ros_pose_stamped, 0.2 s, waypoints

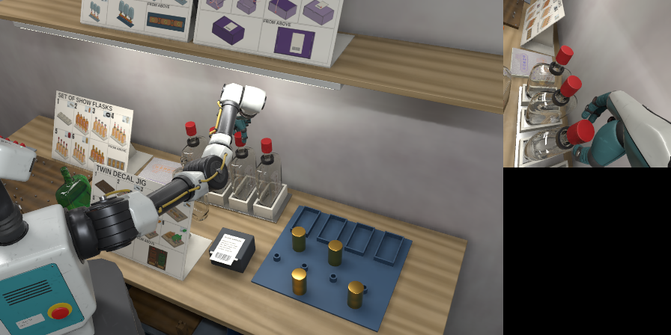R 504 -653 309, 0 0 -100, 100 8 0, 44, tips 14 17 124, 24 76 125, 6 76 125, -10 40 66, -21 39 59. Base. Camera -814 -246 1328, 72 -24 -65, -38 -92 -8
pose: {position: {x: 0.5037, y: -0.6531, z: 0.3089}, orientation: {x: -0.679, y: -0.734, z: -0.001, w: 0.003}}
gripper: {position: 0.0438}
thumb: {thumb_x: 0.0145, thumb_y: 0.0172, thumb_z: 0.1241}
index: {index_x: 0.0236, index_y: 0.0759, index_z: 0.1252}
middle: {middle_x: 0.0064, middle_y: 0.0762, middle_z: 0.1248}
ring: {ring_x: -0.0099, ring_y: 0.0403, ring_z: 0.0660}
little: {little_x: -0.0215, little_y: 0.0393, little_z: 0.0592}
base: {forward: 0.0000, left: 0.0000, turn_left: 0.000}

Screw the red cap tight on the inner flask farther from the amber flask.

pose: {position: {x: 0.5025, y: -0.6533, z: 0.3089}, orientation: {x: -0.679, y: -0.734, z: 0.000, w: 0.003}}
gripper: {position: 0.0437}
thumb: {thumb_x: 0.0145, thumb_y: 0.0164, thumb_z: 0.1241}
index: {index_x: 0.0241, index_y: 0.0763, index_z: 0.1252}
middle: {middle_x: 0.0059, middle_y: 0.0769, middle_z: 0.1248}
ring: {ring_x: -0.0099, ring_y: 0.0403, ring_z: 0.0658}
little: {little_x: -0.0213, little_y: 0.0393, little_z: 0.0590}
base: {forward: -0.0001, left: -0.0001, turn_left: 0.000}
